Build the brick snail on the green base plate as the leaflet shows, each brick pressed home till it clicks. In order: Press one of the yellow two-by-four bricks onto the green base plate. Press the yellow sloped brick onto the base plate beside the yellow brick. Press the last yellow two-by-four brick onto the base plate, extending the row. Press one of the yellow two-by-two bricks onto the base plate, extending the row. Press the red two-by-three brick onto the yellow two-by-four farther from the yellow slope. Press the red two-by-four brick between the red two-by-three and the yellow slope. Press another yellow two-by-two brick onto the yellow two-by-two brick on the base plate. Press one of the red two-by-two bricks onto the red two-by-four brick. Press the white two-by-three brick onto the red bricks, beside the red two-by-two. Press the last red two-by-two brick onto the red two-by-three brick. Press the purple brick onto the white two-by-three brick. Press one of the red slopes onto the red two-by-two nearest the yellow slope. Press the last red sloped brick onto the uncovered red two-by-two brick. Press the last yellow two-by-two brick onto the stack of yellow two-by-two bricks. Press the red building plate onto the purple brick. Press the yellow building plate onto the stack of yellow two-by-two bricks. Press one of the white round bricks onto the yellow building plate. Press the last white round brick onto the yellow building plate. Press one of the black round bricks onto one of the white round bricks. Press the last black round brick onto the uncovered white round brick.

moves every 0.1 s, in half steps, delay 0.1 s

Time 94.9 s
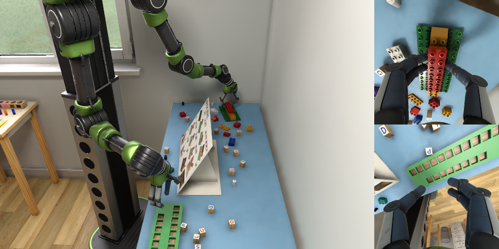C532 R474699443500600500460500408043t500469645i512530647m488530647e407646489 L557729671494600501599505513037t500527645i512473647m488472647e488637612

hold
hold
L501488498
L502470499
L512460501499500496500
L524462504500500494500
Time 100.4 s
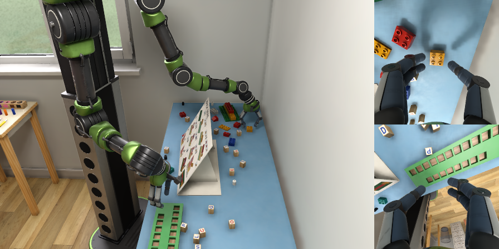C532 R473699443500600500460500408043t500469645i512530647m488530647e407646489 L581731612500600500599500487044t500531645i512470646m488470647e488641591

L498528499t500496500i500504500m500505500
L498518499t500495500i500505500m500506500
L498512499t500495500
L498506499t500495500i500505500m500506500
Lt500495500i500505500m500506500
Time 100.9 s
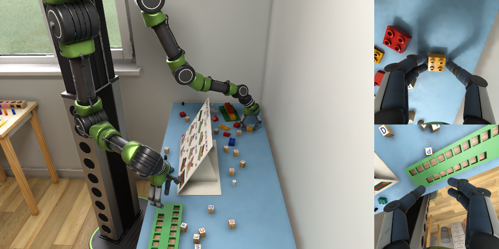C532 R473699443500600500460500408043t500469645i512530647m488530647e407646489 L581736612500600500599500487033t500526645i512475646m488476647e490640592

Lt500495500m500506500
Lt500499500i500505500m500501500
Lt500494498i500504499m500506498
Lt500481492i500514495m500516494
Lt500469485i500522491m500525490
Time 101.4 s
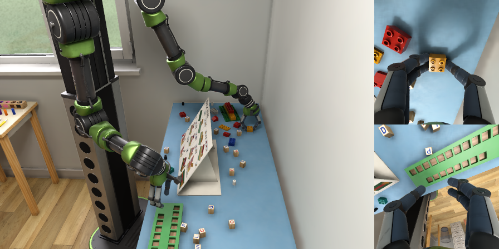C532 R473699443500600500460500408043t500469645i512530647m488530647e407646489 L581736612500600500599500487027t500523645i512479646m488479647e490640592

Lt500467483i500525489m500527488
L498494499i500526489m500528488
L498480499
L495460503t500470485
L488436515500496500500
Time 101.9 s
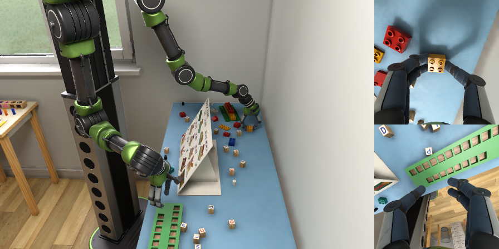C532 R474699443500600500460500408043t500469645i512530647m488530647e407646489 L581734612500600500599500487025t500521644i512479646m488479647e490640592

L476418535500492500500
L458420563499482502500
L440434587501476504500
L428456607500470506500
L424474616500468506500
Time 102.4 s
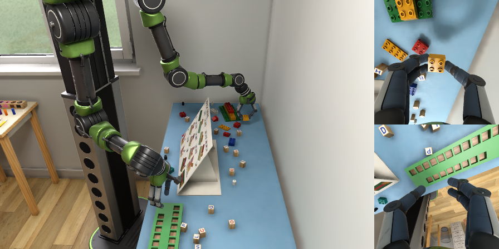C532 R473699443500600500460500408043t500469645i512530647m488530647e407646489 L573720625499600500600501499025t500521644i512479646m488479647e480644591

L427494613501470504500
L434508600501476504500
L452522572
L470528542
L485524519
